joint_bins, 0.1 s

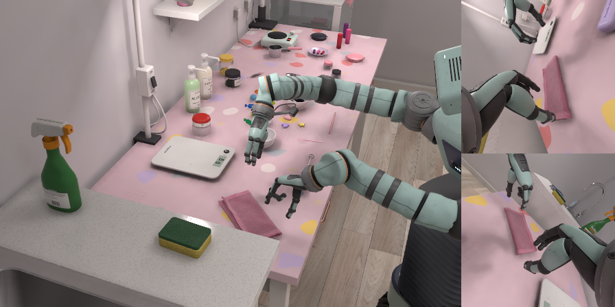R joints 104 72 -47 76 119 -77 8, 745 -244 97, 13 12 -98, 74 65 18, 36, tips 13 15 104, 18 64 105, 4 63 106. L joints 123 35 -69 63 95 -60 8, 771 -58 74, 38 2 -92, -45 88 -17, 35, tips 13 -6 106, 13 -71 106, 5 -36 61. Torso joints 17. Camera 1295 818 917, -34 -76 -56, -92 40 1

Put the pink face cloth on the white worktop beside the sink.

128 128 128 128 128 128 128 112 128 128 128 128 128 128 128 128 128 127 118 130 115 126 134 99 140 128 136 128 128 119 128 128 128 130 128
